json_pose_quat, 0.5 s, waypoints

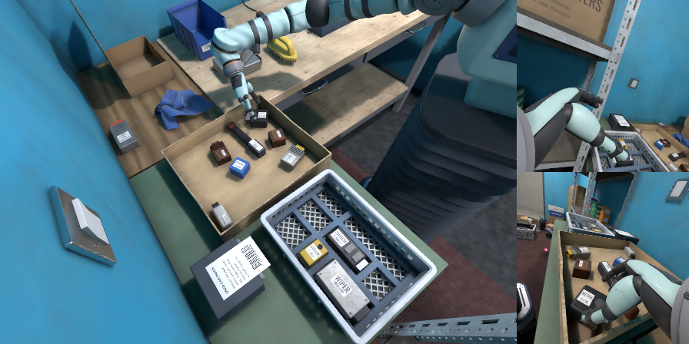R 266 -582 964, -13 44 -89, 90 42 8, 42, tips 13 2 105, 12 76 105, 5 37 62. L 488 72 1205, -17 -91 -37, -95 25 -18, 81, tips 13 10 103, 18 -89 104, 3 -89 105. Base. Camera 740 -234 1525, -42 -33 -84, -52 85 -7
{"right": {"position": [0.266, -0.582, 0.964], "rotation": [0.177, -0.514, -0.825, -0.156], "gripper": 0.042, "thumb": [0.013, 0.002, 0.105], "index": [0.012, 0.076, 0.105], "middle": [0.005, 0.037, 0.062]}, "left": {"position": [0.488, 0.072, 1.205], "rotation": [0.395, 0.465, -0.684, 0.400], "gripper": 0.081, "thumb": [0.013, 0.010, 0.103], "index": [0.018, -0.089, 0.104], "middle": [0.003, -0.089, 0.105]}, "base": [0.000, 0.000, 0.000]}

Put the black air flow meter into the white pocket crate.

{"right": {"position": [0.266, -0.579, 0.935], "rotation": [0.177, -0.514, -0.825, -0.157], "gripper": 0.047, "thumb": [0.012, -0.001, 0.105], "index": [0.012, 0.079, 0.105]}, "left": {"position": [0.489, 0.072, 1.205], "rotation": [0.396, 0.465, -0.683, 0.400]}}
